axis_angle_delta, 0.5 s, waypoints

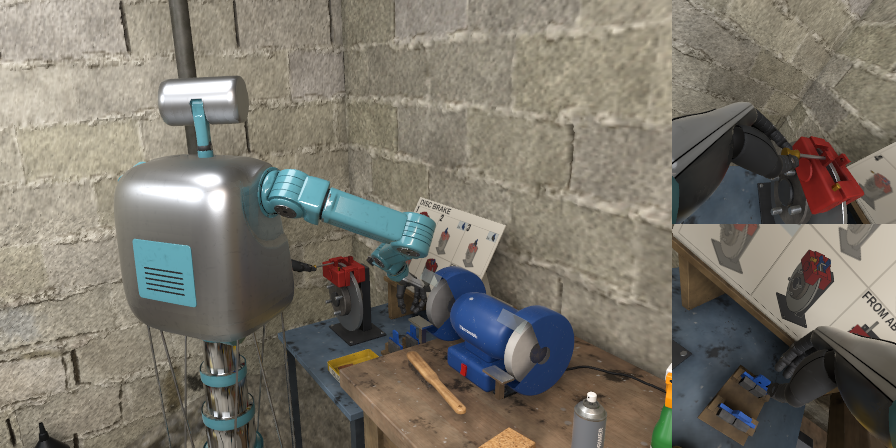R 428 -386 158, -4 9 -100, 79 -61 -9, 20, tips 15 30 124, 21 64 125, 4 64 125. L 385 -73 269, 75 -59 -31, -60 -80 9, 1, tips 15 -35 124, 16 -57 125, 7 -45 63. Base. Camera -1051 -917 909, 85 44 -29, 45 -89 -5

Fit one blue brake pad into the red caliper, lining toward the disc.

right position: 1.1 -0.8 -3.5; rotation: -0.96 -0.24 0.16 7.4; gripper: 2.0; thumb: 0.0 0.0 0.0; index: 0.0 -0.1 0.0
left position: 0.0 0.0 0.0; rotation: -0.23 -0.24 -0.94 0.1; gripper: 0.0; thumb: 0.2 -1.4 -0.4; index: 0.3 1.5 -0.6; middle: 0.0 0.0 0.0
